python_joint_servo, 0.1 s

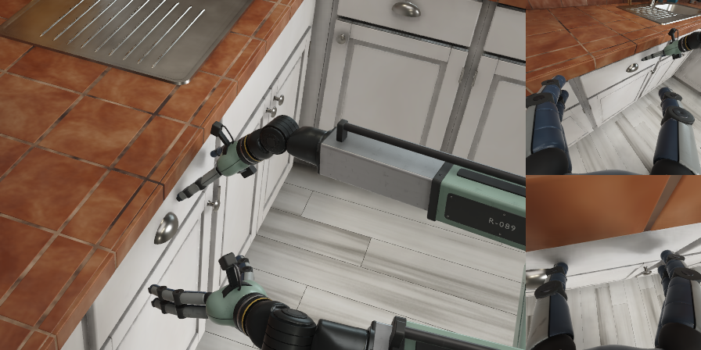R joints 12 83 200 4 -41 83, 817 -321 809, 67 -9 -73, -13 -99 0, 126, tips 0 -76 146, 12 74 147, -12 74 147. L joints 8 93 6 55 -52 27, 648 98 981, 73 -55 -42, -60 -80 1, 126, tips 0 75 145, 12 -74 147, -12 -74 147. Torso joints 549. Camera 346 890 1913, 21 -74 -64, -94 -33 8
right.servo_j([0.210, 1.457, 0.200, 0.076, -0.713, 1.453])
right.gripper.move(0.126)
right.move_thumb(0.000, -0.076, 0.146)
right.move_index(0.012, 0.074, 0.147)
right.move_middle(-0.012, 0.074, 0.147)
left.servo_j([0.144, 1.628, 0.006, 0.955, -0.910, 0.464])
left.gripper.move(0.126)
left.move_thumb(0.000, 0.075, 0.145)
left.move_index(0.012, -0.074, 0.147)
left.move_middle(-0.012, -0.074, 0.147)
torso.move(0.549)

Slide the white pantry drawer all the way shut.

right.servo_j([0.206, 1.458, 0.205, 0.063, -0.711, 1.474])
right.move_thumb(0.000, -0.075, 0.146)
